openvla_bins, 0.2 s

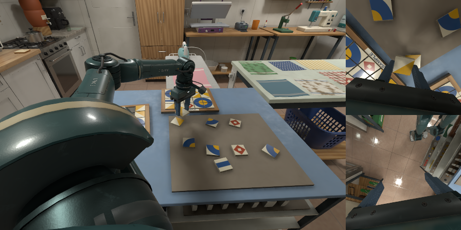R 437 278 -86, 0 79 61, -58 -50 65, 110. L 44 -21 734, -1 79 61, -72 41 -55, 48. Base. Head 55 38. Camera 1407, 0 -79 -61

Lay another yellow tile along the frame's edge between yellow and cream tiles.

128 128 128 128 128 128 255 97 122 134 128 105 109 91 128 128 128 128 128
